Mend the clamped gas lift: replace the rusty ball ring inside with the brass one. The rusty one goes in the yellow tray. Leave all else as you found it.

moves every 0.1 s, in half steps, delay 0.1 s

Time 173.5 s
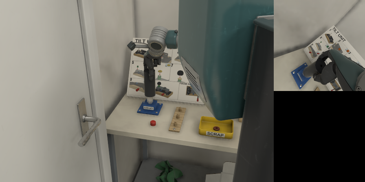C527 R509627528500600502485498599042t515517624i524575625m506575625r490543556l478542551e588572463

R499522497e492504497
R499512497e496500500
R498502496e497498501
hold
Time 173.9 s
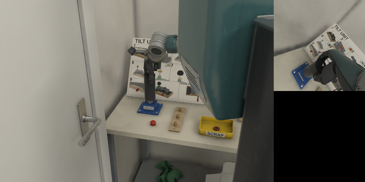C527 R509631528500600503485497599042t515518624i524575625m506575625r490543556l478542551e588573463

hold
R499496497t501518497m500491498
Rt500508499i500496499m500496499
Rt500499500i500501500m500500499
Rt500499500m500501500
Rt500499500i500501500m500501500
Rt500498500i500502500m500502500
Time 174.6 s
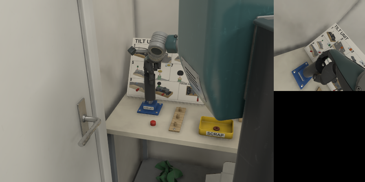C527 R509631528500600503485497599046t515516624i524577625m506577625r490543556l478542551e588573463

Rt500496500i500504500m500504500
Rt500491500i500509500m500509500r500498504l501498502
Ri500509500m500509500r500499503l501497503
Rm500506500r500498507l500498506
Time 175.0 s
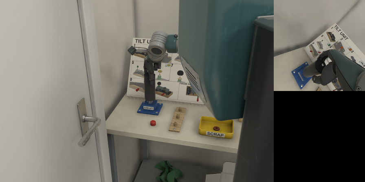C527 R509631528500600503485497599062t515508624i524585626m506585625r490542559l479540553e588573463

R498482496i500502500r500500504
R498460496r500500504l500500503
R499442497r500500502l501500502
R499436497t500502500i500499500m500498500r500499503l501500502
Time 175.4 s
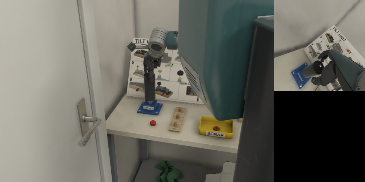C527 R509624528500600503485497599066t515506624i524587626m506587625r490541564l479539558e589571464

R500440486t500508500i500493500m500493500
R500452469t500512500i500488500m500488500l500500501
R500476443t500511500i500488500m500488500e523496501
R502496421t500501500i500497500m500499500e529508495
